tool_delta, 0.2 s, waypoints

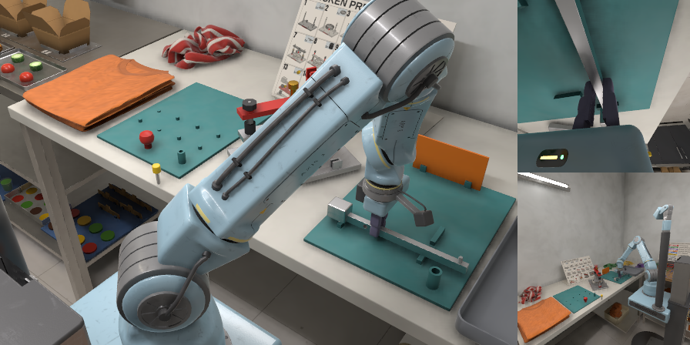R 208 697 770, 0 100 0, -61 0 -80, 12. Base. Camera 1580, -1 59 81, 100 2 0

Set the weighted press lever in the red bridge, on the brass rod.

R500500496499500501488 B500501500
